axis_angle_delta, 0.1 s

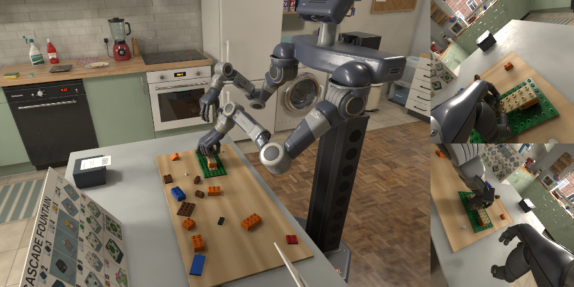R 402 -300 132, -1 0 -100, 87 50 -1, 52, tips 15 13 124, 24 81 126, 7 81 125, -10 40 66, -21 39 59. L 476 -110 32, -2 -4 -100, -100 1 2, 14, tips 16 -26 106, 18 -66 106, 6 -45 63, -10 -43 56, -22 -41 51. Base. Camera 767 972 699, -25 -84 -47, -95 30 -3

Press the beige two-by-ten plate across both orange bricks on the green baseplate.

right position: 0.1 0.0 0.0; rotation: -0.98 0.22 -0.02 0.1; gripper: 5.5; thumb: 0.0 -0.1 0.0; index: 0.0 0.2 0.0; middle: 0.0 0.2 0.0; ring: 0.0 0.0 -0.1; little: 0.0 0.0 0.0
left position: 0.0 0.2 0.0; rotation: 0.65 0.63 0.42 0.5; gripper: 1.5; thumb: -0.1 0.2 0.0; index: 0.0 0.0 0.0; middle: 0.0 0.0 0.0; ring: 0.0 0.0 0.0; little: 0.0 0.0 0.0
base: 0.0 0.0 0.0
